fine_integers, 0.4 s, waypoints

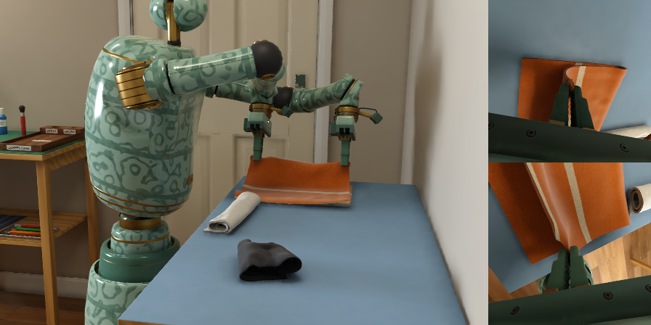R 356 13 886, 0 -37 -93, -8 -92 37, 4. L 605 2 885, 0 -36 -93, -7 -93 36, 5. Base. Camera 629 -1610 1217, -18 96 -21, 98 19 1
35630,1336,88563,27575,-1094,203,427,60482,191,88498,27735,-946,204,542,0,0,0

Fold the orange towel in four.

35796,3826,84670,27588,-1136,266,0,60569,2467,84611,27692,-968,216,694,15,44,7
